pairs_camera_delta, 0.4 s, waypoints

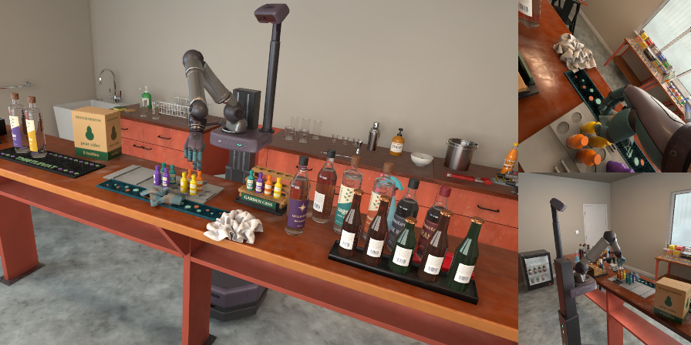R -253 -28 1508, -8 93 36, 3 36 -93, 28, tips 15 25 125, 24 68 125, 6 68 125, -10 40 66, -22 39 60. Base. Camera 674, 9 -93 -35

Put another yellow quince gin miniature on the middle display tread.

position x=-19 y=+12 z=+8 rotation rx=+0.2 ry=-1.0 rz=-0.3 grip=+1 thumb thumb_x=+0 thumb_y=+0 thumb_z=+0 index index_x=+0 index_y=+0 index_z=+0 middle middle_x=+0 middle_y=+1 middle_z=+0 ring ring_x=+0 ring_y=+0 ring_z=+0 little little_x=+0 little_y=+0 little_z=+0 | base forward=+0 left=+1 turn_left=+0.0
